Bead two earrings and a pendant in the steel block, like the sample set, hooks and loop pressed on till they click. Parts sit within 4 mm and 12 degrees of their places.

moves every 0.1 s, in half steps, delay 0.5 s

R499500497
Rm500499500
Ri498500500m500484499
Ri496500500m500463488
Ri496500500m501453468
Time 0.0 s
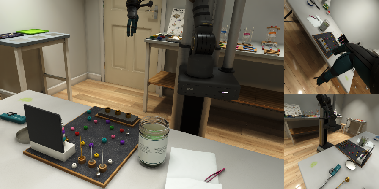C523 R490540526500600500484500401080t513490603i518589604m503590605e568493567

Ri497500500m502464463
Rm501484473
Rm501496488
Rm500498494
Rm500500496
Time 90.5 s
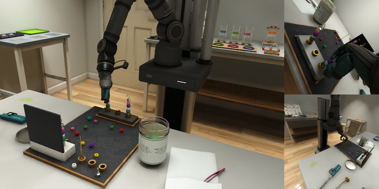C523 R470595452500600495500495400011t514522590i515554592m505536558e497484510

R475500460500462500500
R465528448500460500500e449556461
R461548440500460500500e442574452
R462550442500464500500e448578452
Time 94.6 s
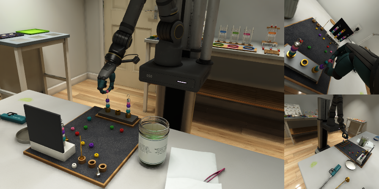C523 R470586452497600495444495417003t515527590i515549591m505536558e514476509

R500518500
R500528500t500501500i500499500
R500530500t500499500i500501500
R498522499t500498500
Rt500498500i500502500
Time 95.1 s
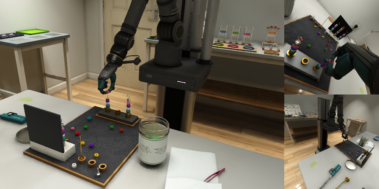C523 R470586452497600496443495418003t515527590i515549591m505536558e514476508

R498502499t500497500i500503500
Ri500504500
Rt500499500m500500502
R500496500t500499501i499504500m500500503
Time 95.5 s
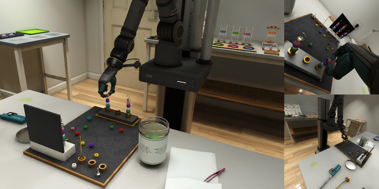C523 R470591452497600496443495418004t515526590i515549592m505536558e512478504

R501480496m500500503
R504458489m500500502
R522442461i500501500
R538438431m500501501
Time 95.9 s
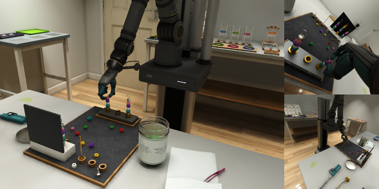C523 R470592452497600496443495418009t515523590i515553592m505536558e512479504

R551438408
R552440404
R546450421
R533464442
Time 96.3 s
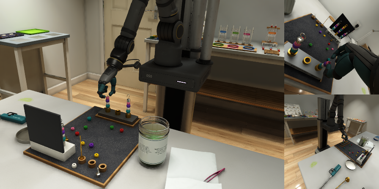C523 R470587451497600496443495418011t515522591i514556592m505536561e515476507

R517480468
hold
R501498498
hold
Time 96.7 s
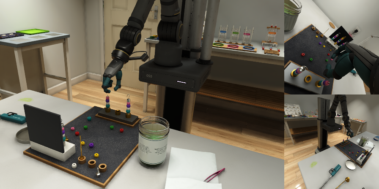C523 R478577436497600496443495418012t515522591i515556592m505537562e525475505

R500500500
B501501500
B508504500
B522509500
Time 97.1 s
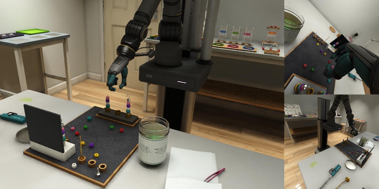C523 R482573430497600496442495418012t515522591i515556592m505537562e527475504

B537514500
B547518500
B549520500
B546519500
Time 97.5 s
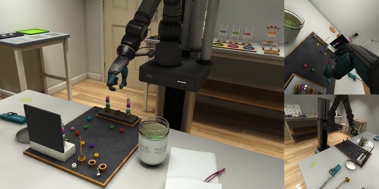C523 R482573430497600496443495418012t515522591i515556592m505537562e528475503

B537515500
B523509500
hold
hold
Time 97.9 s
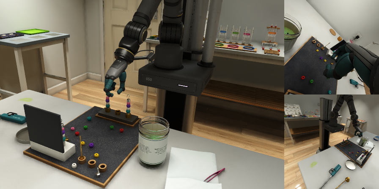C523 R481573413497600496443495418012t515522591i515556592m505537562e526475484

hold
hold
hold
hold
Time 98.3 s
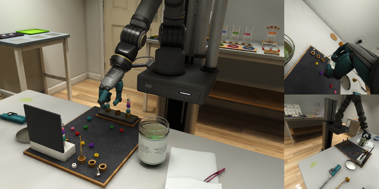C523 R480574398497600496443495418012t515522591i515556592m505537562e526475472

hold
R497508490500512500500t500499500i500501500
R495518481500526500500
R494530466500544500500
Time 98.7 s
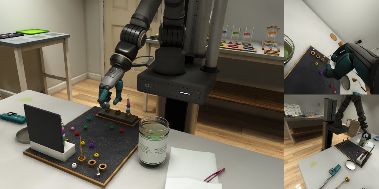C523 R480573399497600496443495418012t515522591i515556592m505537562e526475473

R490536453500558500500
R489540444499568502500
R489542440499572502500
R490544438499574502500
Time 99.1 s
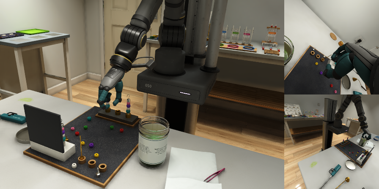C523 R480575398497600496438495422013t515522591i515557592m505537562e529477469

R490548438499574502500
R489550440499574502500
R490550443499574502500
R489548444500572500500
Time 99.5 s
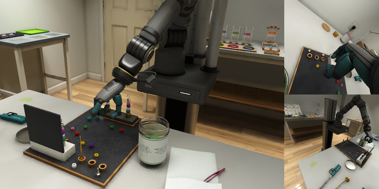C523 R478582389496600498413496451013t515521591i515557592m505537562e546491452

R492546450500566500500
R494544466500548500500
R497538480500528500500
R497522490
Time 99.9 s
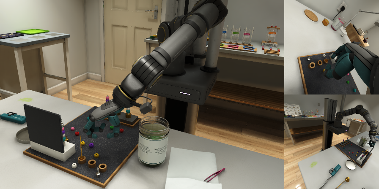C523 R477590378495600500400495495013t515521591i515557592m505537562e551514438

R498510495498504499500
hold
hold
R499498502
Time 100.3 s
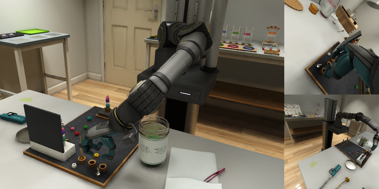C523 R476598371495600502404494527013t515521591i515557592m505537562e540531432

hold
hold
R500518500
R500536500
R498548499
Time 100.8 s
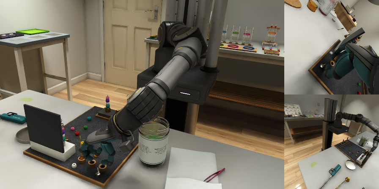C523 R475599370495600501404495529013t515521591i515557592m505537562e538532432

R497544501t500503500i500497500
R499538502t500505500i500495500
R499532502i500495500
R499522502i501495500
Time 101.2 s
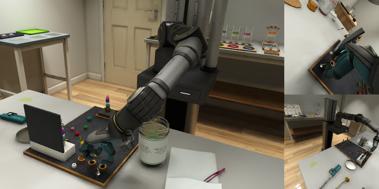C523 R476601370495600501404495529013t515521591i515557592m505537562e538534432

Rt500502500i501495500
hold
Rt500502500
R498500499t500498499i500499499
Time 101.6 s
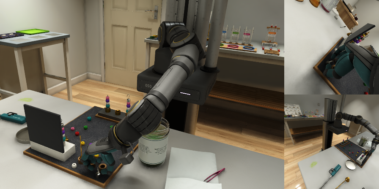C523 R476608370495600501404495528008t515524591i515554592m505537562e536538432

Rt500500499i500497499m500500499
Rm500500497
R500496500500498500500
R500480500500490500500t500502499i500498499m500500497
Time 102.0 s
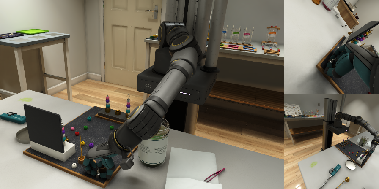C523 R476610370495600501404495529004t515527591i515549592m505537562e536539432

R497458501500480500500t500503499i500498499
R495428507500464500500
R490408513500452500500m500500499
R478402534500440500500
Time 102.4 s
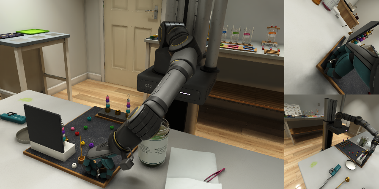C523 R475611370495600501404495529004t514526590i515548592m505537560e535539432

R464412559500436500500
R451430582500436500500
R442448595502438501500
R438458600502440501500
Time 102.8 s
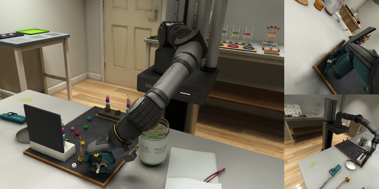C523 R475602371495600500401495514003t514527590i515548592m505537558e543527433

R438462600502442501500
R446464589500448500500
R453466576500454500500
R458468565500458500500
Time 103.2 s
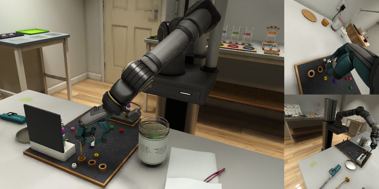C523 R469587381495600498403495476003t514527590i515548592m505537557e543503442

R460470558500464500500
R464472555498468499500
R468476550499470497500
R469478546501472498500
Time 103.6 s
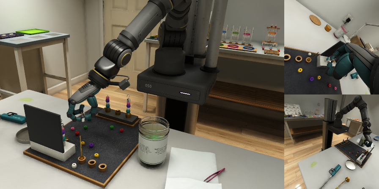C523 R459581397496600497417495445003t514527590i515548592m505537557e524484457

R471480540500476500500
R478484530498482499500
R487490516498490499500
hold
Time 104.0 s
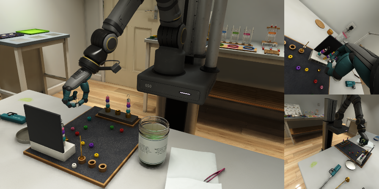C523 R452577408496600496431495428003t514527590i515548592m505537557e508479475

hold
hold
B497500500
B485502500
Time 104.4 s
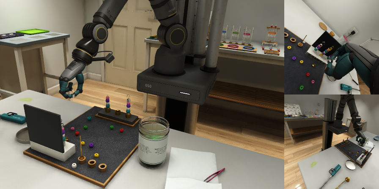C523 R448573415497600496442495419003t514527590i515548592m505537557e501479487

B470505500
B456508500
B450509500
B451509500
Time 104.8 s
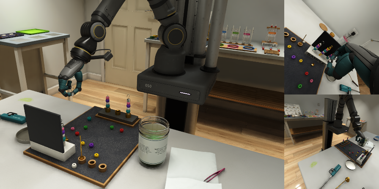C523 R448573415497600496442495418003t514527590i515548592m505537557e501479488

B459507500
B473505500
hold
hold
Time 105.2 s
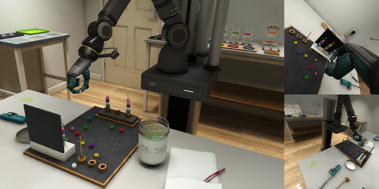C523 R455573426497600496442495418003t514527590i515548592m505537557e510479501

hold
hold
hold
hold
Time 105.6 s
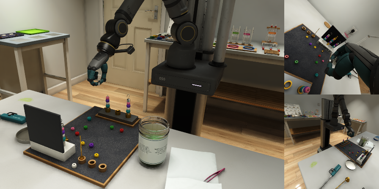C523 R465573440497600495442494419003t514527590i515548592m505537557e517479511

hold
R501504503500486500500
R503506508500470500500
R506510513500448500500
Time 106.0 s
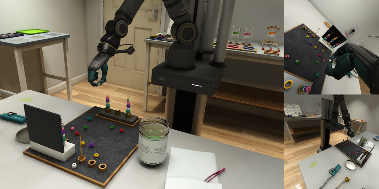C523 R464573439497600496442495418003t514527590i515548592m505537557e517479511

R507510516500432500500
R506510517498422499500
R506510517498416499500
R505512519498414499500
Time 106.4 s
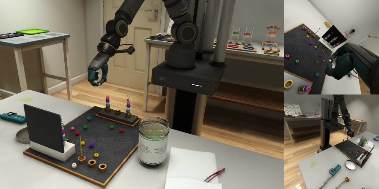C523 R464574439497600496446495416003t514527590i515548592m505537557e514480514

R507514520498412499500
R507514520500412500500
R510516519500412500500
R511516517500412500500
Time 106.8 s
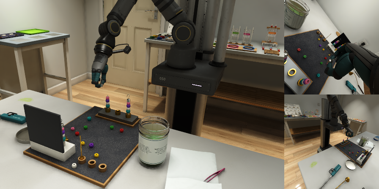C523 R466576442499600496484495401003t514527590i515548592m505537557e499492530

R512516518501412498500
R512516520500412500500
R510514519502414501500
R509514516502418501500
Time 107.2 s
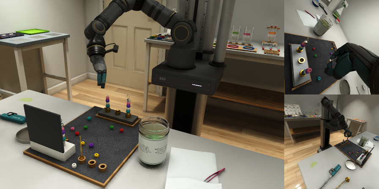C523 R467578445501600495536495407003t514527590i515548592m505537557e490508534

R508516514502424501500
R506522511500446500500
R505524508500468500500
R503518503
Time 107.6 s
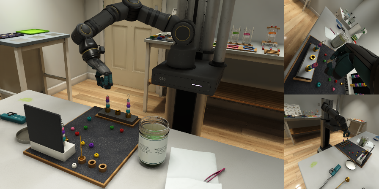C523 R469581449504600496579494439003t514527590i515548592m505537557e485517526

R502510501502496501500
hold
hold
hold
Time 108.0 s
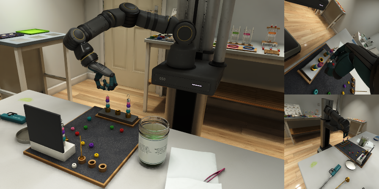C523 R470584451505600498597495476003t514527590i515548592m505537557e484522518

R500506500
R500512500
R500518500
R500516500
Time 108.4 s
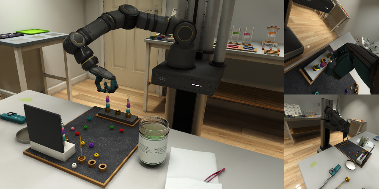C523 R471586451505600499598495479003t514527590i515548592m505537557e484522518

hold
hold
Rt501501500i500497499
hold
hold
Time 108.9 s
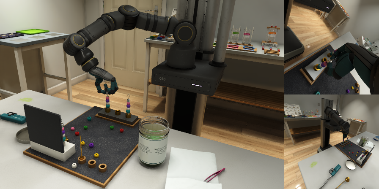C523 R471588452505600499598495479003t514527590i515548592m505537557e484523517

Rt500501500i500499500
Rt499500500i500501500
Rt500499500i500502500
Rt500498500i500502500
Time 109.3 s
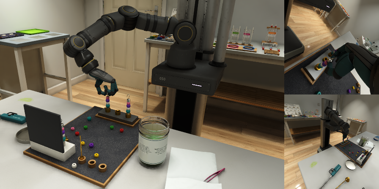C523 R471589452505600499598495479002t515527590i516547591m505537557e484523517

Rt500497500i500503500
Rt500497500
Rt500495500i499508500m500500502
Rt500498500m500500504
